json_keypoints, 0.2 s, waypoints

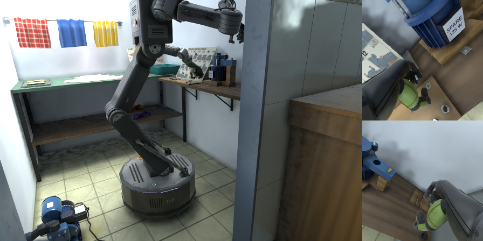R 473 -184 1036, 0 0 -100, 99 13 0, 23, tips 17 21 106, 17 73 107, 6 44 74, -10 40 66, -21 39 60. L 419 238 790, 0 1 -100, -100 3 0, 14, tips 18 -27 106, 17 -68 107, 7 -43 74, -10 -40 66, -22 -39 59. Base. Camera -329 -1296 1027, 35 88 -32, 93 -38 -3
{"right": {"points": [472.5, -183.4, 1155.9, 451.7, -186.6, 1035.8, 494.3, -180.8, 1036.0], "thumb": [16.8, 20.5, 106.1], "index": [16.9, 73.2, 107.3], "middle": [6.2, 43.9, 74.3], "ring": [-9.7, 40.0, 65.8], "little": [-20.9, 39.2, 59.7]}, "left": {"points": [419.2, 236.7, 910.4, 402.3, 238.4, 790.4, 435.8, 237.4, 790.3], "thumb": [17.7, -26.8, 105.8], "index": [17.3, -67.6, 107.4], "middle": [6.6, -43.1, 74.3], "ring": [-9.7, -39.9, 66.1], "little": [-21.6, -38.8, 59.5]}, "base": [0.0, 0.0, 0.000]}

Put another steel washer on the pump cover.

{"right": {"points": [472.6, -183.7, 1155.9, 451.6, -187.1, 1035.9, 494.7, -180.7, 1036.0], "thumb": [16.8, 20.5, 106.2], "index": [16.6, 74.0, 107.6], "middle": [6.2, 43.9, 74.4], "ring": [-9.7, 39.9, 65.6], "little": [-20.6, 39.2, 59.9]}, "left": {"points": [418.4, 236.8, 896.6, 401.4, 238.9, 776.7, 434.8, 237.6, 776.6], "thumb": [17.7, -26.7, 105.8], "middle": [6.6, -43.2, 74.4], "ring": [-9.8, -39.9, 66.0], "little": [-21.8, -39.9, 58.1]}, "base": [0.0, -0.1, 0.000]}
